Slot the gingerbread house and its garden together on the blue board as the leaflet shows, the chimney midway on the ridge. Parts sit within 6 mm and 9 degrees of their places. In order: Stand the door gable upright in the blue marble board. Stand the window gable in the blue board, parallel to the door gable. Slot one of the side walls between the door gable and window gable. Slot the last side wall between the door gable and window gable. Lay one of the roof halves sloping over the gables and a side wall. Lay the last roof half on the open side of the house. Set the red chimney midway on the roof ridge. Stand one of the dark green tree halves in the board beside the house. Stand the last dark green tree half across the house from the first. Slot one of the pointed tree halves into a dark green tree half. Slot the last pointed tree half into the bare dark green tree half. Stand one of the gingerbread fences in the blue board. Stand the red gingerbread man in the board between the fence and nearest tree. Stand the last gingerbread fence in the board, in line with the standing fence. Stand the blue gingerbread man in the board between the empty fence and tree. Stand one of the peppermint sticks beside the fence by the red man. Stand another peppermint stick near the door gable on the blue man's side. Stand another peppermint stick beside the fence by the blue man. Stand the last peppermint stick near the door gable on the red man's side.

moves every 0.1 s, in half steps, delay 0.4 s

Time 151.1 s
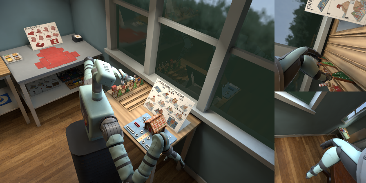C540 R567755400500600500594500466081t513490603i518589604m503590605e508764372 L494785624495594534410510458060t512497605i518425605m503425605e405724614

L418540522497482506500
L435540516497488504500
L459540511
L479532507
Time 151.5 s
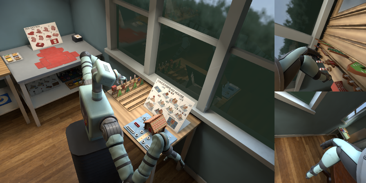C540 R567755400500600500594500466081t513490603i518589604m503590605e508764372 L473793632483594529419504441060t512497605i518425605m503425605e401709609

hold
L498500500
hold
hold
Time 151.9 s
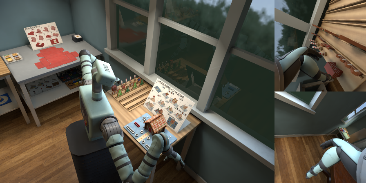C540 R567755400500600500594500466081t513490603i518589604m503590605e508764372 L459802636477594525425500434060t512497605i518425605m503425605e400707608

hold
L498498498
L500498498
hold
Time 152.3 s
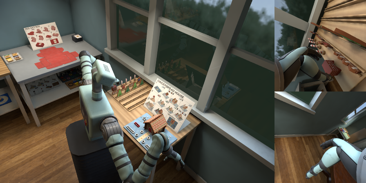C540 R567755400500600500594500466081t513490603i518589604m503590605e508764372 L458804637477594525425499434060t512497605i518425605m503425605e400708609

hold
hold
L492516503
L487536510502500500500
L487540512
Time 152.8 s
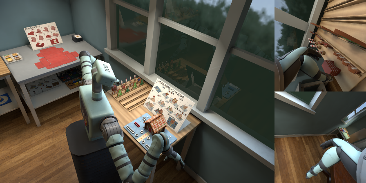C540 R567755400500600500594500466081t513490603i518589604m503590605e508764372 L459804637477594525425499434060t512497605i518425605m503425605e400709609

L489534509
L493518505
L496504500
hold
